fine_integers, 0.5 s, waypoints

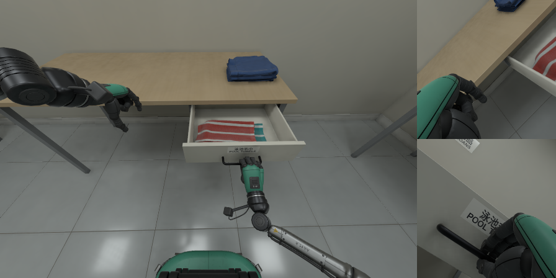R 500 -142 685, 84 3 -54, 54 2 84, 0, tips 16 42 122, 20 55 124, 4 53 125, -12 58 121, -28 56 109. L 519 234 923, 14 -3 -99, -96 23 -14, 47, tips 15 -5 125, 15 -89 126, 6 -44 74, -10 -40 66, -21 -39 59. Base. Head 0 35. Camera 189 0 1197, 66 0 -75, 0 -100 0
49992,-14248,68459,15924,16475,9042,0,1572,4166,12222,2045,5466,12385,379,5308,12466,-1211,5755,12105,-2763,5577,10898,51909,23387,92270,-18938,23920,-1719,4675,1510,-453,12476,1527,-8894,12563,636,-4362,7393,-1001,-4006,6601,-2132,-3936,5947,0,0,0,1,6121

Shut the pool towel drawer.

51520,-14199,68657,15983,16450,9105,0,1918,6982,10751,1985,4070,11771,447,4468,12014,-1238,5368,11974,-2664,5406,10827,51870,23388,92288,-18936,23919,-1721,4617,1506,-464,12477,1531,-8914,12562,629,-4331,7349,-993,-4063,6589,-2145,-3942,5922,9,-9,0,-2,6121
